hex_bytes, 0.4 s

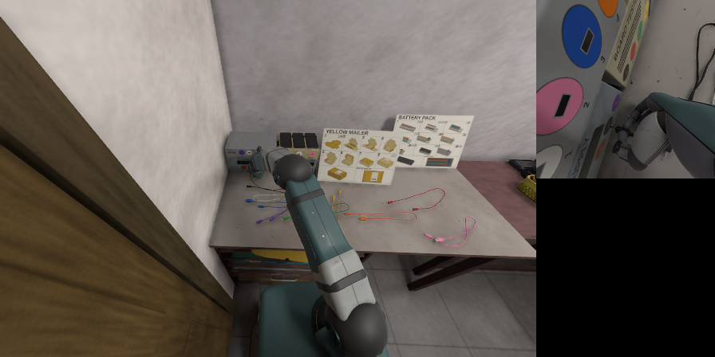R -106 725 719, -66 51 55, 60 80 -3, 1, tips 19 34 107, 19 55 108, 6 45 63. Base. Camera 757, 0 74 68, 100 0 0

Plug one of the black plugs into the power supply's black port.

810806800800800800FFF800800800800800800800800800800800800
